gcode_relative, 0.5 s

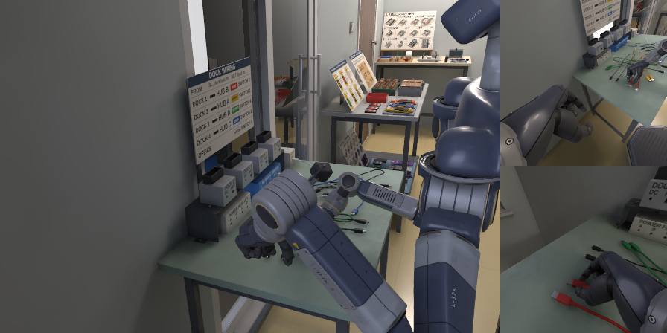R 417 -81 15, -18 54 -82, 95 32 0, 2, tips 15 33 124, 16 57 125, 7 44 65, -10 41 57, -21 41 52. L 364 302 273, -16 -34 -93, -91 42 0, 14, tips 15 -26 124, 16 -68 126, 6 -43 74, -10 -41 66, -21 -39 59. Base. Camera 119 891 714, 41 -83 -38, -90 -42 -6

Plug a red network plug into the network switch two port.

T1 G91 G1 X19.4 Y-31.1 Z67.9 A0.4 B0.0 C-9.4 S0.0
T1 M100 (thumb) -1.1 -14.8 7.4
T1 M100 (index) -3.4 13.7 8.6
T1 M100 (middle) 0.0 0.6 -1.0
T1 M100 (ring) -0.5 1.9 -2.1
T1 M100 (little) -0.1 0.3 -1.1
